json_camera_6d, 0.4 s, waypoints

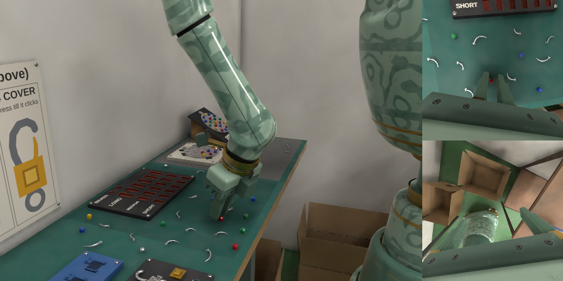R 648 -169 1249, 1 95 31, 97 -8 21, 110. L 17 142 746, -26 80 54, 68 -24 69, 17. Base. Camera 392, -1 -95 -31
{"right": {"position": [0.648, -0.169, 1.249], "rotation": [-0.224, -0.303, 0.926, 0.975, -0.080, 0.209], "gripper": 0.110}, "left": {"position": [0.017, 0.142, 0.746], "rotation": [-0.685, -0.548, 0.479, 0.678, -0.242, 0.694], "gripper": 0.017}, "base": [0.000, 0.000, 0.000]}

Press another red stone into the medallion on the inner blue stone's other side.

{"right": {"position": [0.648, -0.170, 1.250], "rotation": [-0.224, -0.304, 0.926, 0.975, -0.081, 0.209], "gripper": 0.110}, "left": {"position": [0.017, 0.147, 0.748], "rotation": [-0.685, -0.548, 0.480, 0.678, -0.242, 0.694], "gripper": 0.017}, "base": [0.000, 0.000, 0.000]}
